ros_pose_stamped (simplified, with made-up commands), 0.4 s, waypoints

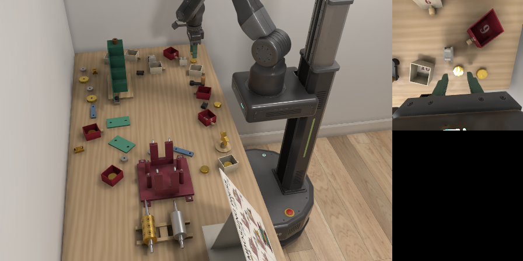R 295 -359 53, 0 0 -100, 0 -100 0, 46. Base. Camera 628 1317 1097, -15 -73 -67, -98 19 2
pose: {position: {x: 0.2951, y: -0.3587, z: 0.0532}, orientation: {x: -1.000, y: -0.001, z: 0.000, w: 0.001}}
gripper: {position: 0.0455}
base: {forward: 0.0000, left: 0.0000, turn_left: 0.000}

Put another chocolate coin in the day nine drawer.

pose: {position: {x: 0.2947, y: -0.3609, z: 0.0170}, orientation: {x: -1.000, y: 0.006, z: 0.000, w: -0.001}}
base: {forward: 0.0000, left: 0.0002, turn_left: 0.000}
